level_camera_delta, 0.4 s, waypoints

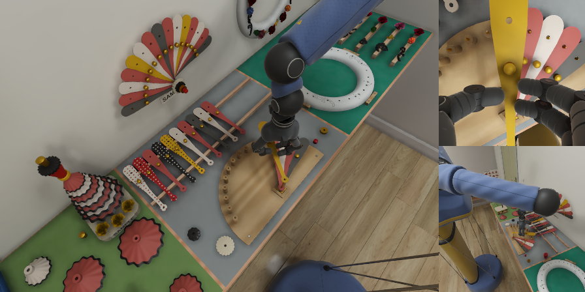R 132 731 401, 0 100 1, 99 0 15, 14, tips 0 -21 158, 15 16 160, -15 14 160. Base. Camera 1590, -6 86 51, 100 8 0

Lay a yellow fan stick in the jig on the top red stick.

R500523500500500499486t500501499i500498499m500499500 B500500500
